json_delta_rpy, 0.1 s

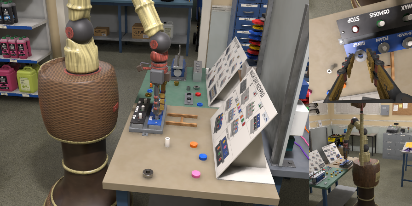R 462 -177 920, -1 0 -100, 2 100 0, 34. Base. Camera 736 -1305 1498, -22 87 -43, 97 26 2

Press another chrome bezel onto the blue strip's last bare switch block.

{"arm": {"position": {"x": 0.3, "y": 0.3, "z": -3.9}, "grip": 0.00}}
